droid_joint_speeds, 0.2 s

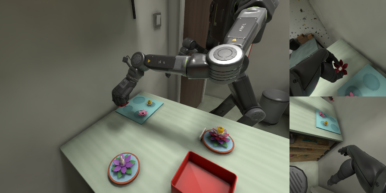R joints -3 12 -39 130 -4 -84 17, 294 -30 92, 0 0 -100, 91 42 0, 96, tips 15 -12 123, 21 106 124, 4 106 125, -13 107 122, -28 104 102. L joints 47 50 -53 85 29 -69 84, 575 387 132, 17 -15 -97, -68 -73 0, 16, tips 15 -24 124, 15 -64 125, 7 -45 64, -10 -42 57, -22 -42 51. Torso joints 396. Base. Camera 350 896 492, 17 -83 -53, -99 -14 -10

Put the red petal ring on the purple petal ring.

[0.00, 0.01, 0.01, 0.00, 0.01, 0.00, 0.00, 0.00, 0.000, 0.000, 0.000, 0.000, 0.000, 0.000, 0.000, 0.000, 0.000, 0.000, 0.000, 0.000, 0.000, 0.000, 0.000, -0.17, 0.38, 0.18, -0.14, 0.26, 0.30, -0.20, 0.99, 0.000, 0.000, 0.000, 0.000, 0.000, 0.000, 0.000, 0.005, 0.006, -0.001, -0.001, 0.005, -0.002, 0.005, 0.006, 0.000, 0.000, 0.000, 0.00]
